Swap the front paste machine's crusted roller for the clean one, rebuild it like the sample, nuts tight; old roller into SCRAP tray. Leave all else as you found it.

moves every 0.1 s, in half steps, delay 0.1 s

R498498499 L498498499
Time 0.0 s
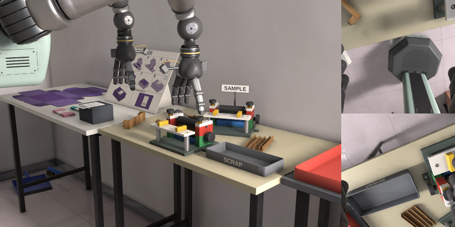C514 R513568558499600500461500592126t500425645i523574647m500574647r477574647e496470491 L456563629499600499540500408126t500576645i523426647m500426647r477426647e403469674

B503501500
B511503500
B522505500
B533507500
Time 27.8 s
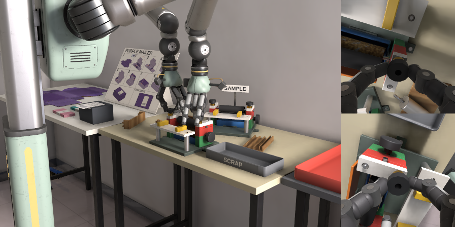C514 R522587593499600499464499407021t500480644i523587641m500518645r477586642e529468535 L497587622499600499413500549020t500520644i523421645m500482646r477413641e468485682

R497496500500392500500 L499496502500432500500
R497496500500388500500e500496500 L499496502500462500500
R497496500500382500500e499496502 L499496502500482500500
R497496500500390500500e500500500
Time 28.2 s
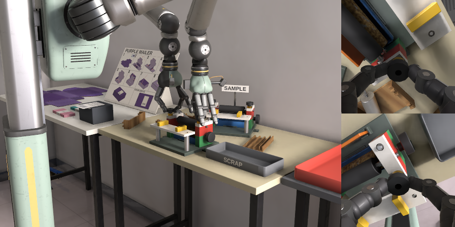C514 R522587593499600499540500408021t500480644i523587641m500518645r477586642e528467535 L497587622499600499400499497020t500520644i523421645m500483646r477413641e468487683

R498494499500434500500e504506495 L499494502e502490494
R498490499502476501500 L499492502e501484496
Le501486496
L499492502
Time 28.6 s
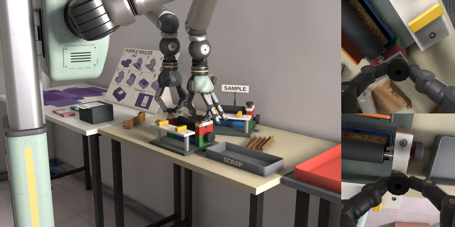C514 R522587593499600499581500441021t500480644i523587641m500518645r477586642e529468534 L497587622499600499400499495020t500520644i523421645m500483646r477413641e468486682

hold
hold
R497494500t500516494i500501500m500476490 L499494502t500484494m500525489r500499499
R497496500t500500499m500499500 L499496502t500499500m500501500r500499500
Rt500499500m500501500 L499498502t500501500m500499500
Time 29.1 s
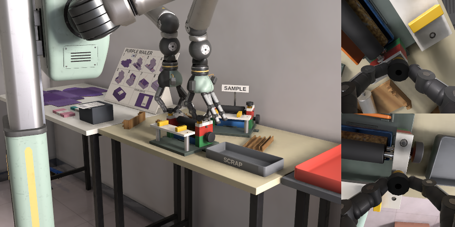C514 R522587593499600500581501441021t500480644i523587641m500519646r477586642e529468534 L497587622499600499400499495021t500521644i523421645m500482646r477414642e468485682

R497498500 Lr500499499
Rt500499500i500499501 Lt500500499m500500499
R498500499500508500500i500498502m500499499 Lt500500499m500500499r500501501
R498498499498550499500t500495500i500500501m500503499r500501499 Lt500504500i500498499m500495500r500499499
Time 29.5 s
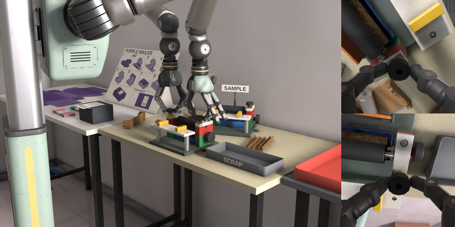C514 R522587593499600500581501441026t500478644i523588641m500522646r477586642e529468534 L497587622499600499400499495025t500523644i523421645m500480646r477413641e468485682

R498498499498594499500t500492501i500508494m500507500r500508494 L498498499501502498500t500508500i500488493m500490500r500492495
R497500498500612500500i500508494m500508500r500512491 L498498499501512498500t500509500i500484491r500490492
R498500499500614500500i500512491m500505501r500513490 L497498498500526500500t500505500i500484490m500495500r500490493
R500500497500612500500i500511491r500510492 L497498498500554500500t500501500i500486491
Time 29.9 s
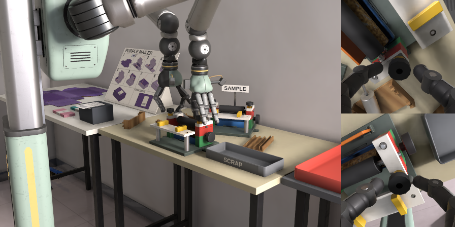C514 R522587593499600500526500403038t500472645i523590639m500528646r477594636e531472532 L497587622500600499400500501040t500530644i523410638m500472646r477409638e468485682

R498498499500606500500 L497498500500584500500i500491493r500490491
R498498499498586499500i500504497r500504497 L498498499500602500500i500494495r500493494e503480490
R498498499498568499500e503510500 L498498499500612500500i500497497r500494494
R497498500500558500500i500504497 L497498500500614500500r500496496
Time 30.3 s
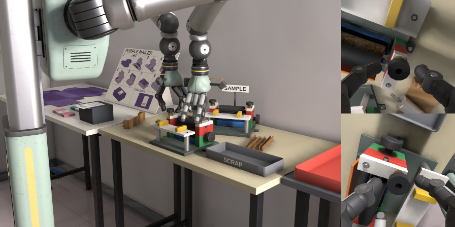C514 R523587593499600499455499410041t500470645i523597634m500529647r477602629e533478530 L497587622499600499422500562041t500530644i523399630m500472646r477402633e468482681

R497498500500558500500i500504496 L497498500500616500500t500500501r500496496
R498500499500558500500 L498498499500618500500r500498498e503482490
R498498499500560500500i500503497 L498498499501616498500i500499500
R498498499500576500500 L498498499498612499500e501480488
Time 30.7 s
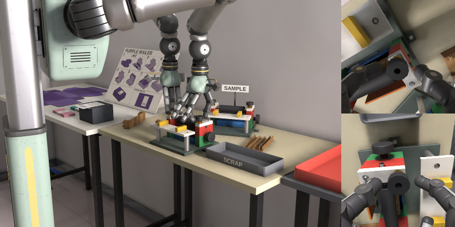C514 R523587593499600500422499438041t500470645i523599633m500529647r477603629e534480529 L497586622499600499497500600041t500530645i523398629m500472646r477403634e469478679

R497498498498592499500 L497498500500608500500r500498498
R498498499498604499500e503514500 L498498499500588500500
R497500500500614500500 L498500499500572500500
R497498500500616500500e501502498 L500498500500562500500r500496497
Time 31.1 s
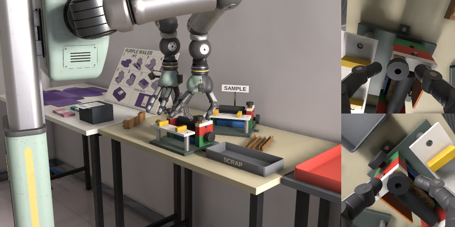C514 R523587593499600499400499506041t500470645i523599632m500529647r477603629e534484528 L497586622499600499565501576041t500530645i523397629m500472646r477404635e469474677

R498498499500614500500i500504496e499494502 L498498499500558500500
R498498499498618499500 L498498499498558499500
R497498498498616499500e499498504 L497498500500558497500r500496496
R498498499501616498500 L497498500501572498500r500496496e501482488
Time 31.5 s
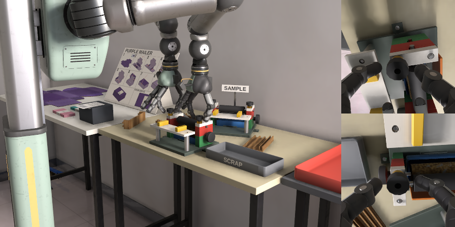C514 R522587593499600499441500581041t500470645i523599632m500529647r477603629e535485527 L497586622499600499592501540041t500530645i523397629m500472646r477401632e469472676

R497498500501610498500e501508498 L498500499500586500500
R498500499500590500500e499496504 L498498499500600500500
R500498500500568500500 L498498499500608500500
R497498500500546500500e500496500 L497498500500614500500
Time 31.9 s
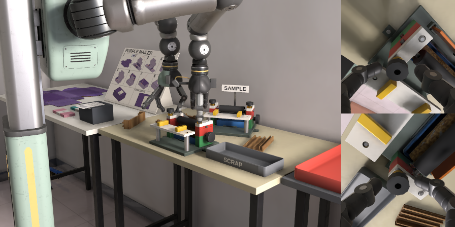C514 R523587593500600500511501599041t500470645i523599632m500529647r477603629e534484527 L497586622499600499596501472041t500530645i523397629m500472646r477401633e469467673

R496500499500528500500 L497500500500616500500
R498498499500528500500 L498498499500616500500e502492491
R498498499500534500500 L498498499498608499500
R498498499500524500500 L498498499498568499500e500502500
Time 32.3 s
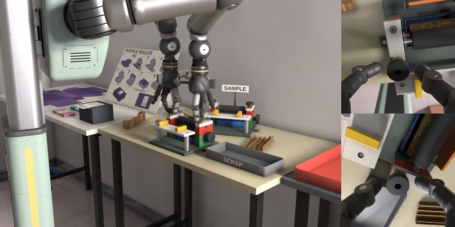C514 R522587593499600500538501593041t500470645i523599632m500529647r477603629e534484527 L497586622499600499540500409041t500530645i523397629m500472646r477401633e469464670

hold
L497500500
hold
hold
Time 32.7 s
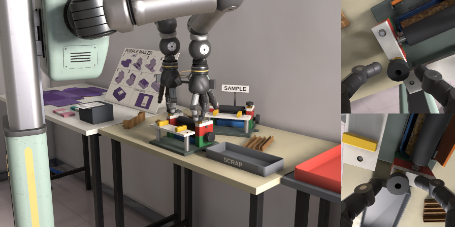C514 R522587593499600500544501590041t500470645i523599632m500529647r477603629e535485527 L497587622499600499522499402041t500530645i523397629m500472646r477401633e469464670

L498498499
Rt500504500i500503497m500497500 Lt500496500m500503501
Rt500507500m500493500 L498498499503500500500t500492500m500506501
R497496500t500510500m500490500 Lt500489499m500509500
Rt500510500m500489500 Lt500489500m500511500
Rt500508498i500503497m500488497r500499501 L497498500t500492497i500501501m500513496r500497497
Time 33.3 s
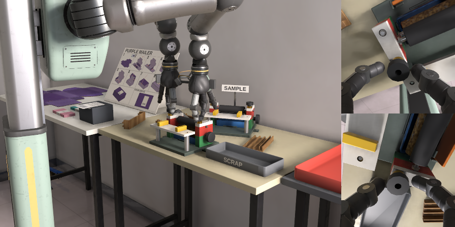C514 R522586593499600500544501590030t500475645i523599633m500523647r477603629e535485527 L497586622499600500522500402031t500525645i523397629m500476647r477401633e469464669

Rt500518492i500501500m500473487r500496503 Lt500482493i500504503m500527488r500499499
R498500499500490500500t500529485i500498502m500459474r500494505 L497498500500474500500t500472485i500506505m500541474r500502502
R498500499500472500500t500531484i500495504m500457472r500493505 L497498500500428500500t500469483i500506505m500543472r500505504
R498498499500466500500t500532484i500494505m500456472r500494505 L497496500500394500500t500468483i500506505m500544472r500505504
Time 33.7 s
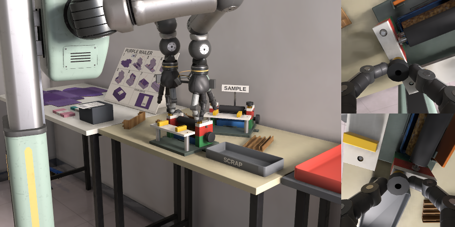C514 R522587593499600500541501591022t500479644i523598633m500519646r477599632e535485527 L497587622499600500529500404022t500521645i523401632m500482646r477403634e469464670

R500496500500472500500i500493505r500494505 L497496500500384500500i500506505r500506504e499522519
R501496498501470498500t500531484r500493504 L498496499500384500500i500507505
R501496498501454498500i500496502r500494504 L498496499500382500500i500506504r500503502
R502496501498430499500i500496503r500495503e496484509 L498496499501388498500r500505503e500520513
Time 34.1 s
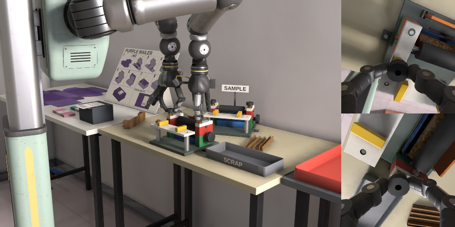C514 R522587593499600500519500598021t500480644i523591639m500519646r477592638e534484527 L497587622499600500590501457021t500520644i523407637m500482646r477410639e469469674

R502496501498406499500i500495503r500493504 L498496499501398498500i500504503r500505503
R502496501501392498500e494474508 L498496499500416500500i500505503
R502496501502384501500i500499501 L498496499498430499500i500503502r500503502
R500496503500384500500i500499501r500496502 L498496499501440498500i500500499r500503501
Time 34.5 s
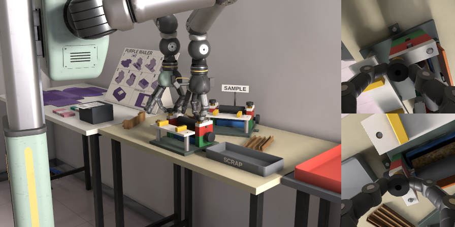C514 R522587592499600499455500589021t500480644i523586642m500519646r477584642e533480529 L497587622499600500595501532020t500520644i523413641m500482646r477414642e469474677

R500496503501380498500e492474514 L500496497500440500500t500471485i500501500m500541475e501506498
R499496504502382501500i500501499r500497501 L498496499500442500500t500470485m500542474
R499496504502384501500e490474513 L498496499501442498500t500469484i500505502m500544472r500503501
R498496506503386500500i500503498r500497501 L500496500501430498500i500505502r500505502
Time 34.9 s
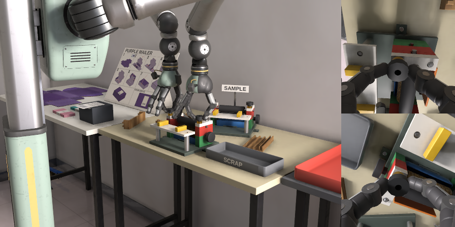C514 R522587592499600499402499522021t500480644i523585642m500518646r477580644e532475531 L497587622499600500571501570021t500520644i523415642m500482646r477418643e469476678

R496496505501392498500 L500496500498408499500t500472486i500505502m500540476
R496496505500408500500e490478517 L500496500498394499500t500469484i500504502m500544473e498518509
R496496505500424500500 L500496500500386500500m500544472
R495496504502436501500 L501496498501386498500
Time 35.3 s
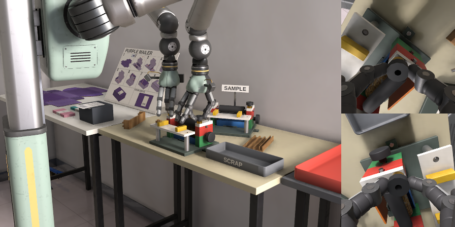C514 R523587592499600499415499447021t500480644i523585642m500519646r477578645e530469533 L497587622499600499513501599021t500520644i523421644m500482646r477422645e468479680

R495496504502440501500 L501496498501384498500e500518507
R495496504500440500500e502506501 L500496500500384500500
R493496502500440500500 L500496500500384500500e500506500
R493496502502430501500 L500496500500388500500e501490496
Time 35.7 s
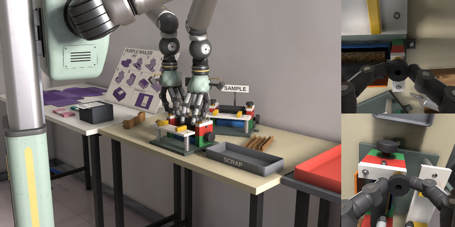C514 R523586593500600499448499414021t500480644i523586642m500519646r477578645e529468534 L497587622499600499433500574020t500520644i523422645m500482646r477422645e468484682

R493496502502412501500e500500503 L500494500501394498500
R493496502500396500500 L500496500501416498500
R494496501500388500500e495494506 L500496500500448500500
R493496500500384500500e500504500 L499494502500474500500
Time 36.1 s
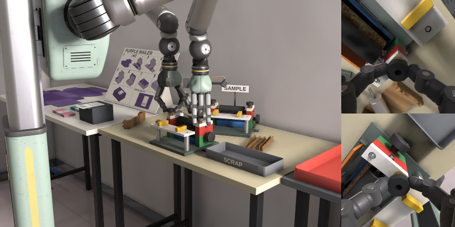C514 R523586593500600499509499400021t500480644i523586642m500519646r477578645e529467535 L497587622500600500400500507020t500520644i523422645m500482646r477422645e468484681

R493496500500380500500
R494496498500408503500
R494492498499454502500e501500498 L499492502
R495492496500488500500e505508494 L499490502
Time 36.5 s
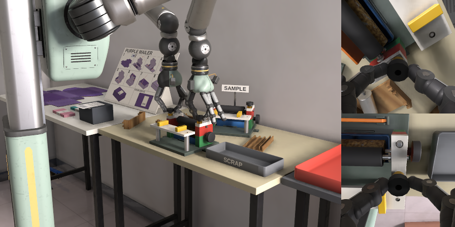C514 R523586593499600500578500437021t500480644i523586642m500519646r477578645e528466536 L497586622499600500400499495020t500520644i523422645m500482646r477422645e468485682

R495492496
hold
hold
R495496496t500516493i500501499m500475489 L499494502t500483493m500525489
R495498496t500499500i500501500m500499500 L499496502t500501500m500501500
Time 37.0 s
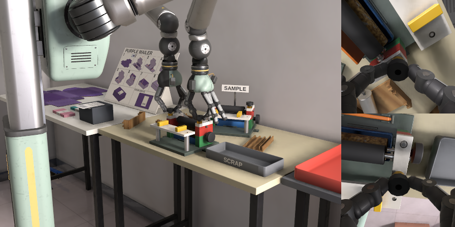C514 R523586593500600500581500441021t500480644i523586642m500519646r477578645e528467535 L497586622499600500400499495020t500520644i523422645m500482646r477422645e468484682

Rm500501500 Lm500499500
hold
Rt500500499 Lt500500499m500500499
R498498499500508500500t500499500m500499500r500502499 Lm500500499
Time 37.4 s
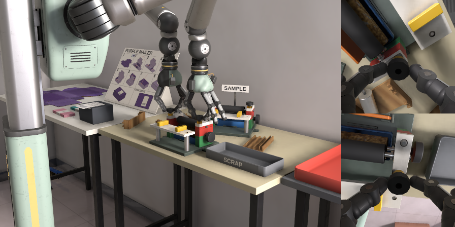C514 R522586593499600500581500441026t500478645i523586642m500522646r477578645e528467535 L497586622500600500400500496026t500523645i523422645m500479646r477422645e468484682

R498498499500548500500t500495500m500503500r500503499 Lt500504500i500498499m500496500r500498499
R498498499500592500500t500492500i500509494m500507500r500513493 L498498499500502500500t500508500i500487493m500492500r500488494
R498498499500612500500i500511492m500508499r500516491 L498498499500510500500i500486492r500483491
R498500499500616500500t500496500i500513490m500504500r500515490e510528493 L498500499500524500500t500505500i500484490
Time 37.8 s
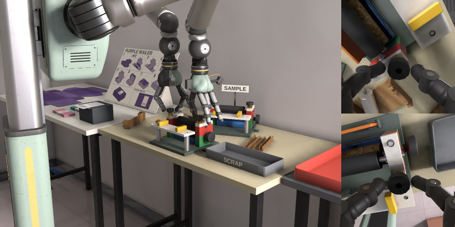C514 R522586593499600500546500411035t500473645i523591639m500526646r477585642e530470533 L497586622500600500400500497034t500527644i523416642m500475646r477416642e468484682

R498500499500610500500r500513491 L498500499500554500500t500502500i500487491r500487491
R497498500500602500500i500507494r500509493 L498498499500584500500i500490493r500492493e502484494
R498498499500586500500i500504497r500506495 L497498498500604500500i500492494r500494495
R498498499498568499500i500504496 L496498499500612500500m500500501r500496496e502482491
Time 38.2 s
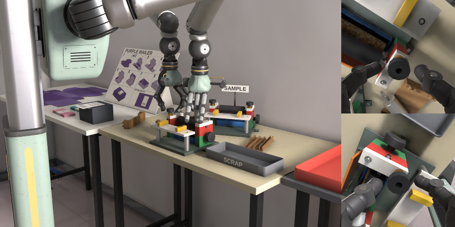C514 R522586593499600500468499405040t500471644i523599633m500528646r477601631e532475530 L497586622499600500410500544041t500530644i523401632m500471646r477402633e468482681

R498498499498560499500r500503497 L498498499500616500500
R498498499500558500500 L500498500500616500500e503476485
R498498499500558500500r500504496 L498498499500616500500r500497498
R498498499500560500500i500501499r500504496e502510501 L498498499500614500500
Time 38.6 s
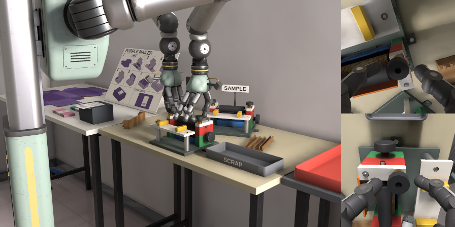C514 R522586593499600500429499430040t500471644i523602630m500528646r477600632e533478529 L497586622499600500476500597041t500530644i523397629m500471647r477402633e469478679

R497498500500576500500 L497500500500614500500r500496496
R497498500500592500500 L497498500500606500500e502482487
R498500499500604500500 L497498500500588500500
R498500499498612499500e505522496 L498498499500570500500r500499499
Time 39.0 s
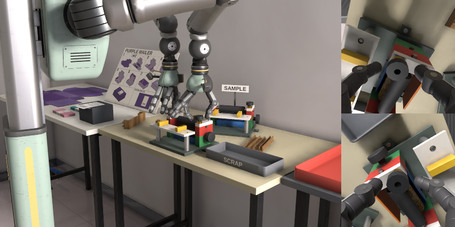C514 R522586593499600500401499484040t500471644i523602629m500528646r477600632e534482528 L497586622499600500554501584041t500530644i523397629m500471647r477398629e469473677

R498498499498618499500e504518498 L498500499500562500500
R497498500500614500500e500498500 L498498499500558500500
R497498500500614500500 L498498499500558500500
R496498499498616499500e502506501 L498498499500560500500
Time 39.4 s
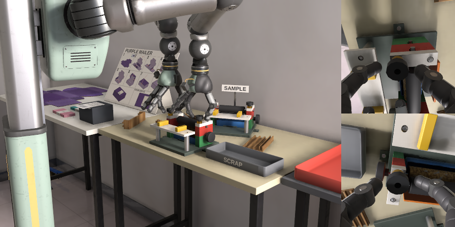C514 R523586593499600500424499565040t500471644i523602629m500528646r477600632e534484527 L497586622499600500587501550041t500530644i523397629m500471647r477397629e469470675

R497500498500616500500e499494502 L498498499500572500500
R498498499501610498500 L497498500500584500500
R498498499500594500500 L497500500498600499500e500482487
R498498499500568500500e498496506 L498498499498610499500
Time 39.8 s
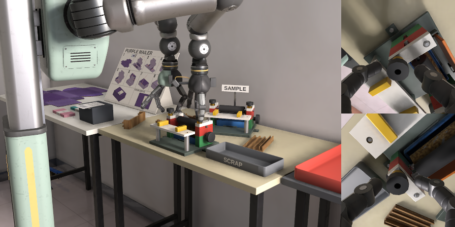C514 R522586593499600500498500600040t500471644i523602629m500528646r477600632e535485527 L497586622499600500600501494041t500530644i523397629m500471647r477397629e469468673

R498498499500546500500e496480509 L498498499500618500500
R497498500500528500500 L497498500500616500500
R497498500500528500500 L498498499500616500500e500502500
R498498499500534500500 L498500499500608500500
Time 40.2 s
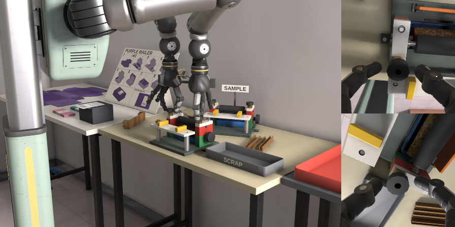C514 R522586593499600500531501595040t500471644i523602629m500528646r477600632e534483528 L497586622499600500559500420041t500530644i523397629m500471647r477397629e469462669

R498498499500524500500 L499500502500568500500
L497498500500522500500
L497498498500504500500
L498498499
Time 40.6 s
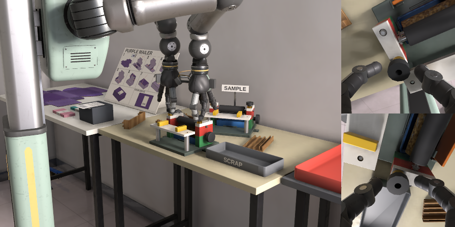C514 R522586593499600500544501590040t500471644i523602629m500528646r477600632e535484527 L497586622499600500522500402041t500530644i523397629m500471647r477397629e469463669

Rt500501500m500499500r500503497 Lt500499501m500503500
Rt500504500m500495500 Lt500496501m500506500
Rt500508500m500492500 L498498499t500492501m500509500
Rt500511500m500489500 Lt500489500m500511500
Rt500502500m500495499 Lt500492500m500506500
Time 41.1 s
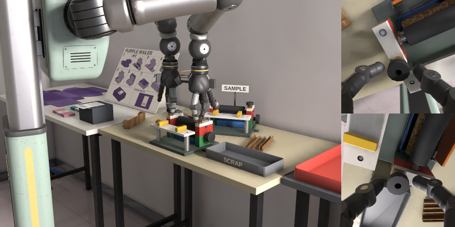C514 R522586593499600500543501590034t500473644i523602629m500525646r477599632e534484527 L497586622499600500522500402034t500527645i523397629m500476647r477397629e469463669

Rt500512496i500497503m500481493r500501499 Lt500494499m500501499
R498500499500498500500t500523490i500495504m500466482r500499501 L497498498498492499500t500493497m500512495r500501501
R498500499500484500500t500531484i500494505m500457472r500496503 L497498500500452500500t500482492i500503503m500530486r500504504
R498498499500468500500i500494505m500458473r500494504e497488508 L497498500500408500500t500472486i500506505m500544474r500506505
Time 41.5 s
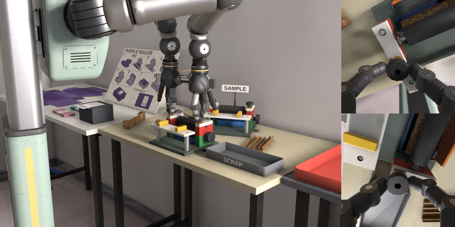C514 R522586593499600500543501590022t500479644i523600631m500518646r477598634e534484527 L497586622499600499524500403025t500522645i523397629m500479647r477398629e469463669

R498498499500468500500t500530484i500494505m500457473r500494504 L498498499500386500500t500469484i500508506m500546470r500506505
R497496500500472500500t500530485i500493505r500493504 L498496499500382500500t500469484i500507505m500546470r500506505e500522517
R497496500500462500500i500493504r500493504 L498496499500384500500i500506505r500506505
R498498499500444500500i500493504r500493504 L500496497501386498500i500507504r500507505
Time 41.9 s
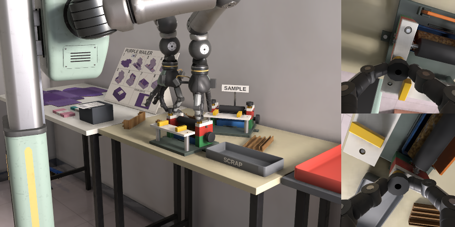C514 R522586593499600499522501598020t500480643i523593637m500518645r477591638e534482528 L497586622499600499586501448020t500520644i523405635m500482646r477404634e469468673

R497496500501420498500i500493504r500493504 L498496499501394498500i500507504m500545471e500518510
R497496500501398498500i500493504r500493504 L498496499500408500500i500504503r500504503
R499498502500386500500i500493504r500493503e493476512 L500496497500422500500r500505503
R499496502500382500500i500493503 L500496497500432500500
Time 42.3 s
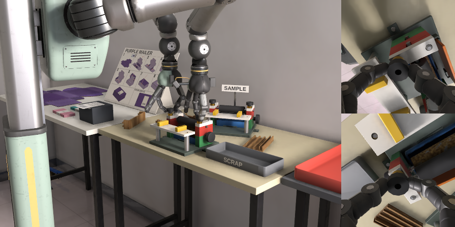C514 R522586593500600500465500594020t500480644i523585641m500518645r477583643e533480529 L497586622499600500597501524020t500520644i523415642m500482646r477410639e469472676

R497496500500386500500 L498496499500440500500r500502501
R499496502500386500500e490474517 L498496499500444500500t500470484m500544471r500502501
R499496502500384500500 L500496497501442498500t500472486m500542474r500503501
R497496500500382500500 L498496499501436498500t500477490i500501500m500535481e499506504
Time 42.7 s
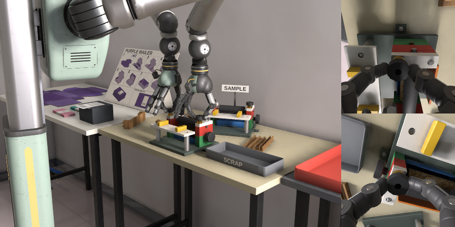C514 R522586593499600499406499533020t500480644i523578644m500518645r477578645e532474531 L497586622499600500575501566020t500520644i523411640m500482646r477414642e469475678

R497496500500390500500 L498496499498420499500t500474488m500540477r500503502
R497496500500398500500e488476516 L500496500500400500500t500471485m500543473r500504502
R496496502500416500500 L500496500500388500500t500469484i500503502m500545471
R497496500500434500500 L498496499501386498500t500470484i500505503r500501500e501516506
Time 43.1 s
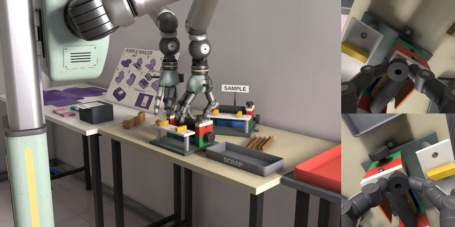C514 R522586593499600499412499452020t500480643i523578644m500518645r477578645e529469534 L497586622499600499524501597021t500520644i523413641m500482646r477418644e468478679

R497496500502440501500e503508500 L498496499501386498500r500501500
R497498500502440501500 L500496500500382500500i500502501r500501500
R497496500501442498500 L498496499500384500500
R497496500501438498500e496498505 L498498499500384500500i500501500r500502501e501518506
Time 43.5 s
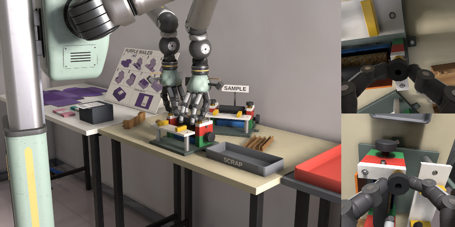C514 R523586593499600499444499417020t500480643i523578644m500518645r477578645e529468534 L497586622499600499441500581020t500520644i523417643m500482646r477421645e468482681

R497498500500424500500e504508498 L498498499500392500500
R497496500500406500500 L498498499500402500500
R497498500500394500500e499496502 L498500499500434500500i500503501m500545470
R497498500500388500500e500502500 L497500500500464500500e502494497
